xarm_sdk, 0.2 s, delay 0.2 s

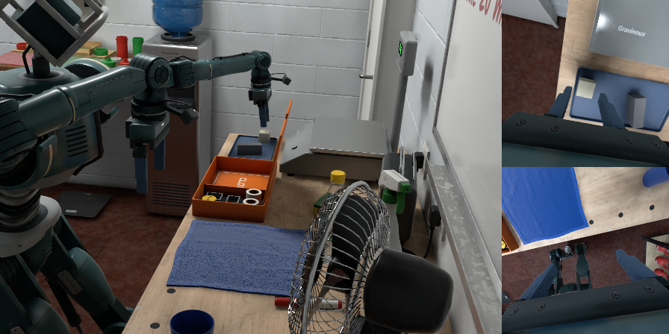R 351 -224 1122, 0 0 -100, 0 -100 0, 110. L 479 688 958, 13 1 -99, -3 -100 -1, 50. Base. Camera 685 -1337 1612, -11 92 -38, 99 14 4
right.set_servo_cartesian([351.2, -224.4, 1122.3, -180.0, 0.0, 0.0])
right.set_gripper_position(850)
left.set_servo_cartesian([479.3, 688.4, 958.2, -179.4, -7.6, -1.6])
left.set_gripper_position(385)
base.move(0.0, 0.0, 0.0)

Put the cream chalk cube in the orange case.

right.set_servo_cartesian([351.0, -224.3, 1122.5, -180.0, 0.0, 0.0])
left.set_servo_cartesian([480.0, 687.4, 938.0, -179.4, -7.6, -1.6])
base.move(0.0, 0.1, 0.0)
